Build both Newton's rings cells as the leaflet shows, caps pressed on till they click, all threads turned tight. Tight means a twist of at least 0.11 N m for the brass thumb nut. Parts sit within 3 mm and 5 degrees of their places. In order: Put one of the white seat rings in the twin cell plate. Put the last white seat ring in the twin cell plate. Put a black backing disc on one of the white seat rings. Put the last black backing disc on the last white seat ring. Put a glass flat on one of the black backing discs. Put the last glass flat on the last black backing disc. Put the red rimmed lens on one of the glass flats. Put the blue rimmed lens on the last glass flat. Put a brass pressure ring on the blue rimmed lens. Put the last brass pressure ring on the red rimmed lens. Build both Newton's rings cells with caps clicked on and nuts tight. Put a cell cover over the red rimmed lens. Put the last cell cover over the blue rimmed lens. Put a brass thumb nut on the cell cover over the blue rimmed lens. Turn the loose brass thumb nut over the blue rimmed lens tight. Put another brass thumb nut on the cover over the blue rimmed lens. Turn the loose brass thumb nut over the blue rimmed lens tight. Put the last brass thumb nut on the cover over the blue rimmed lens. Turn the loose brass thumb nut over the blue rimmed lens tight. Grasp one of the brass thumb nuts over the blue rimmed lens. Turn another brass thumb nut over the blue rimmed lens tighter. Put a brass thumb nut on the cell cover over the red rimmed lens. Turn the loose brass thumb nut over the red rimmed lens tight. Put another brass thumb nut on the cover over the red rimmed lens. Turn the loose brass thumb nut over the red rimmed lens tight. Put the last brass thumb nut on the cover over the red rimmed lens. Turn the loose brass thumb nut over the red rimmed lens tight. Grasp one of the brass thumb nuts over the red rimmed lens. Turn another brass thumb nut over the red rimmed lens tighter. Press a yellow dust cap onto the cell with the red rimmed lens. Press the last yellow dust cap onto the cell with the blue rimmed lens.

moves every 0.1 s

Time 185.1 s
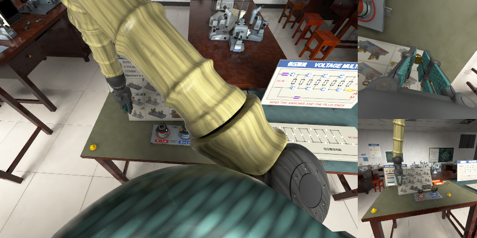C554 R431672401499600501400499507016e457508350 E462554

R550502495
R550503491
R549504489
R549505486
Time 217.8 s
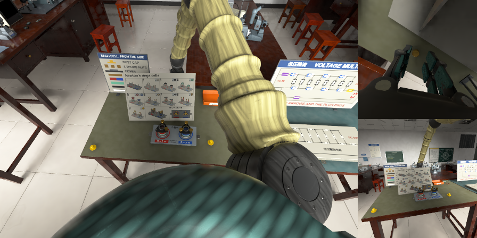C554 R499689463500600500403500476036e519534395 E462554

R501510500
R501518501
R501522502
R501520501
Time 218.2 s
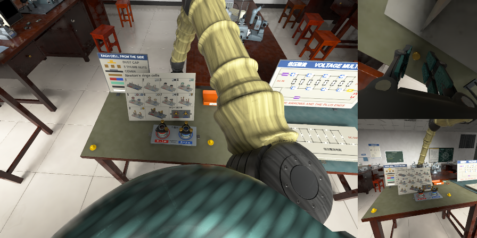C554 R500695464500600500403500476036e518541397 E462554

R500513500
R500506498
hold
hold
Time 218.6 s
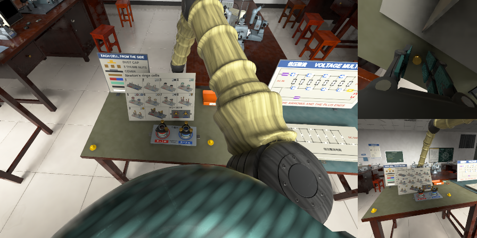C554 R500700464500600500403500476036e518544398 E462554

R499499500500500500464
hold
hold
hold
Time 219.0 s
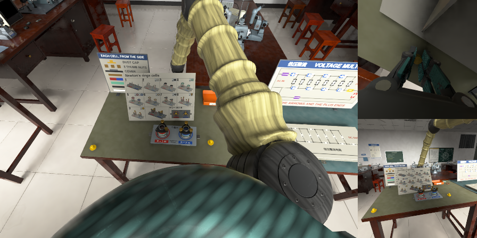C554 R500700464500600500403500476016e518544398 E462554

hold
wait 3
R501499500
hold
hold
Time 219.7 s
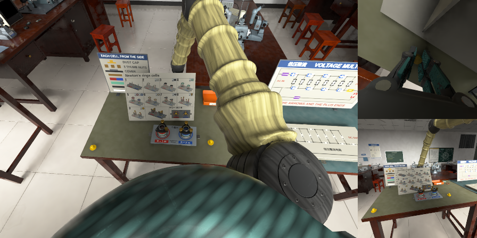C554 R500700464500600500403500476016e519544398 E462554

hold
R499491500
R499480500
R500466504
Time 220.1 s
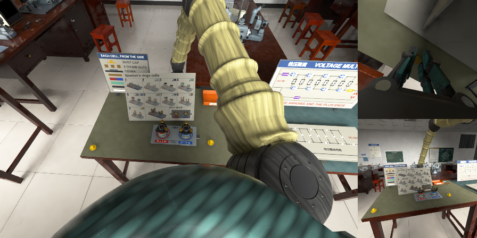C554 R500695464499600500403499476016e519540397 E462554

R502456509500499500500
R504451517
R504451522500499499500
R503450523500498499500
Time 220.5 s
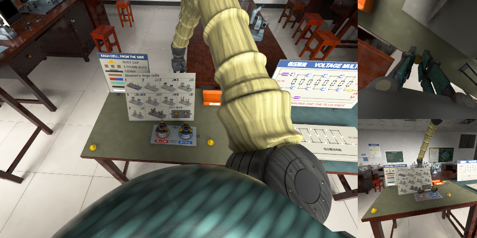C554 R501673473500600500403500474016e522528394 E462554

R500449518500498500500
R495448506500498500500
R489449493e502465485
R483452480500498499500
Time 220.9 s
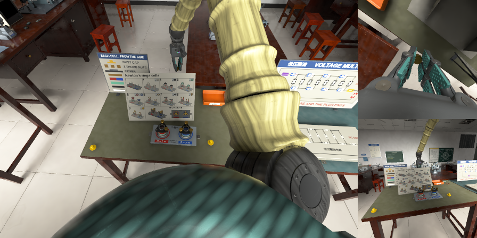C554 R499654475499600501404499472016e524514389 E462554

R480457470
R478462464499498500500
R477467461
R477468461499499500500
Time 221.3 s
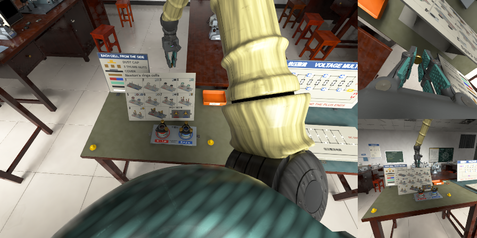C554 R489635458499600501405500469016e521496378 E462554

R477468461499499500500
R477469459499498500500
R477471458
R477476455499498500500
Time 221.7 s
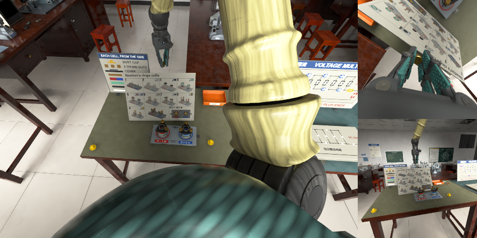C554 R479622441499600501406500467016e517481365 E462554

R479484453499498499500
R482496450
R485508449499498500500
R490520451
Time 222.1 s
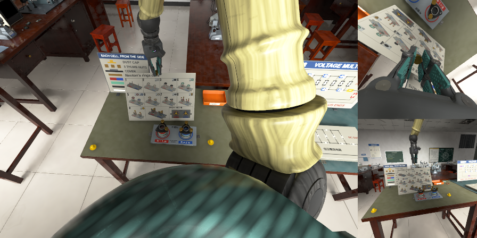C554 R472622419500600500407500464016e511472353 E462554

R494529455500498500500
R497535458
R497536459499498500500
R498536460
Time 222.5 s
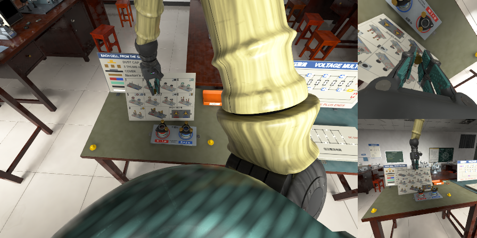C554 R471637400500600500408500462016e503474352 E462554

R499537460500499501500
R499537460500499501500
R499538461500498500500
R499542467
